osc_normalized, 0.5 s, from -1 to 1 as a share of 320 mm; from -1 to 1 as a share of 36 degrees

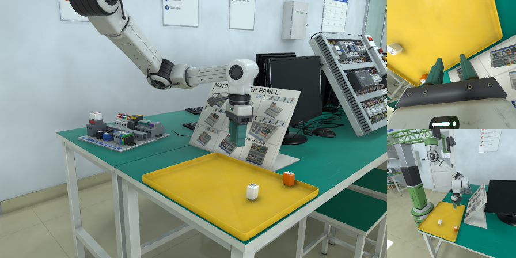R 672 -249 117, 0 1 -100, 40 92 0, 41. Base. Camera -68 -880 418, 63 73 -26, 75 -66 0

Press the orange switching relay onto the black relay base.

[0.096, -0.382, -0.068, 0.003, 0.003, 0.264, 0.13, 0.000, 0.000, 0.000]
